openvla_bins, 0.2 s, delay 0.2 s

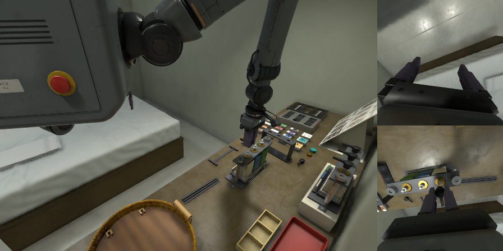R 242 67 716, 2 86 51, -75 35 -56, 22. L -371 -101 1004, 1 86 51, -99 8 -11, 94. Base. Camera 1423, -1 -86 -51

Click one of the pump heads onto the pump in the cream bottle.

128 133 132 128 128 128 1 128 128 128 128 128 128 255 128 128 128
